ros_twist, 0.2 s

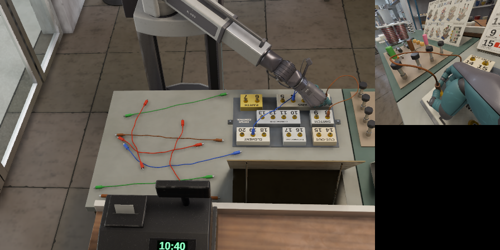R 356 696 34, -43 54 -73, 84 54 -10, 0, tips 19 37 103, 20 57 102, 7 33 71, -8 29 65, -17 31 57. Base. Camera 1724 432 1484, -63 -15 -76, -13 99 -9

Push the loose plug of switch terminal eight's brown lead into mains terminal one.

twist: {linear: {x: 0.004, y: 0.000, z: -0.024}, angular: {x: 0.00, y: 0.00, z: 0.00}}
gripper: {position: 0.000}
thumb: {thumb_x: 0.000, thumb_y: 0.000, thumb_z: 0.000}
index: {index_x: 0.000, index_y: 0.000, index_z: 0.000}
middle: {middle_x: 0.000, middle_y: 0.000, middle_z: -0.006}
ring: {ring_x: 0.000, ring_y: 0.000, ring_z: 0.000}
little: {little_x: 0.000, little_y: 0.000, little_z: 0.000}
cmd_vel: {linear: {x: 0.000, y: 0.000}, angular: {z: 0.00}}
